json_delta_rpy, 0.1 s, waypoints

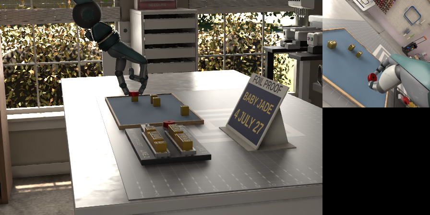R 75 -549 80, 0 0 -100, 0 -100 0, 10, tips 15 30 124, 15 68 125, 6 44 63. Base. Camera -1345 -363 348, 96 -18 -22, -19 -98 -2

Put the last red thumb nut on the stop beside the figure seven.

{"arm": {"position": {"x": 2.7, "y": -0.2, "z": -0.6}, "rotation": {"roll": -0.1, "pitch": 0.3, "yaw": 0.1}, "grip": 0.00, "thumb": {"thumb_x": 0.7, "thumb_y": 9.7, "thumb_z": -2.4}, "index": {"index_x": 1.5, "index_y": -10.2, "index_z": -2.6}, "middle": {"middle_x": 0.0, "middle_y": 1.0, "middle_z": -0.8}}, "base": {"forward": -21.1, "left": 0.0, "turn_left": 0.0}}
